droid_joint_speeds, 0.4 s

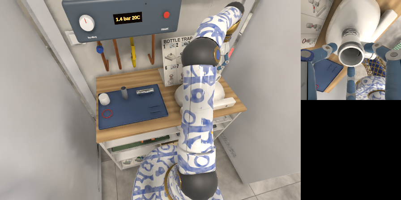R joints 2 43 -50 65 30 85 126, 543 -256 239, -2 -1 -100, -99 -15 2, 61, tips 0 -39 147, 33 19 146, -33 20 146. Torso joints 496. Base. Camera 14 141 713, 60 -9 -80, -14 -99 0

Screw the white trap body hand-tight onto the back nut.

[0.15, -0.10, 0.34, -0.01, -0.25, -0.06, -1.82, 0.57, 0.000, 0.000, 0.000, 0.000, 0.000, 0.000, 0.000, 0.000, 0.000, 0.000, 0.000, 0.000, 0.000]
